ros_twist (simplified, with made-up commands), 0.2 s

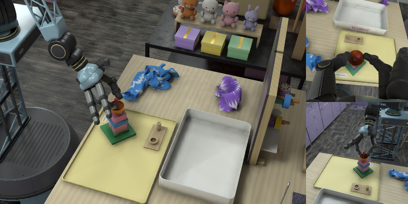R 640 -216 959, 69 -5 -72, 1 -100 8, 34, tips 0 -29 176, 30 121 161, 0 28 178, -30 124 158. Base. Camera 1040 -1297 2029, -17 71 -69, 97 25 2

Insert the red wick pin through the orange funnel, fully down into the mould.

twist: {linear: {x: -0.005, y: -0.001, z: 0.004}, angular: {x: 0.00, y: 0.00, z: 0.00}}
gripper: {position: 0.036}
thumb: {thumb_x: 0.000, thumb_y: -0.013, thumb_z: 0.000}
index: {index_x: 0.000, index_y: 0.000, index_z: 0.000}
middle: {middle_x: 0.000, middle_y: 0.000, middle_z: 0.000}
ring: {ring_x: 0.000, ring_y: 0.000, ring_z: 0.000}
cmd_vel: {linear: {x: 0.000, y: 0.000}, angular: {z: 0.00}}
